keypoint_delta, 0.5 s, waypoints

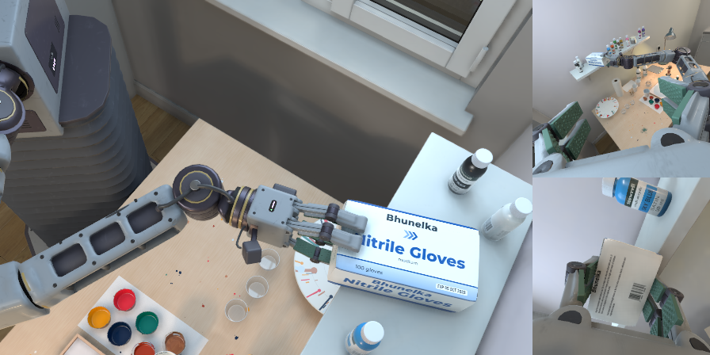R 153 671 245, 95 0 -32, 1 100 0, 73. L -196 461 810, 33 44 -84, -92 -4 -39, 112. Camera 1264, 5 89 46, 100 -5 0

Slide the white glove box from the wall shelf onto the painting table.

R480498505499506500500497501 L501500500500500500500500500
